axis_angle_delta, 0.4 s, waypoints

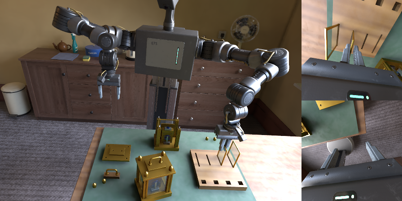R 399 -238 238, 0 0 -100, 20 -98 0, 80. L 506 368 119, 0 0 -100, 21 -98 0, 11. Base. Camera 1280 122 765, -86 -13 -50, -19 98 7

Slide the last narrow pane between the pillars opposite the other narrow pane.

right position: 0.0 0.0 0.0
left position: 0.0 0.0 0.1; rotation: 0.30 -0.95 -0.13 0.1; gripper: 0.0
base: 0.0 0.0 0.0
